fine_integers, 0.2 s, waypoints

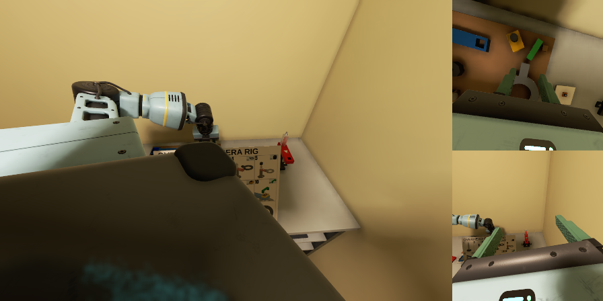R 378 -63 1371, 52 85 -7, 84 -50 20, 110. L 344 603 902, 14 26 -96, 88 -48 0, 47. Base. Head 57 43. Camera 111 70 1399, 39 61 -69, 84 -54 0
37820,-6271,137143,-16128,-11290,-16875,11000,34406,60283,90233,-25522,-15156,-3869,4665,0,0,0,10018,7556

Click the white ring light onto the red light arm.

37919,-6303,137130,-16137,-11284,-16872,11000,34005,60833,90127,-25426,-15114,-3950,4665,3,2,2,9996,7554
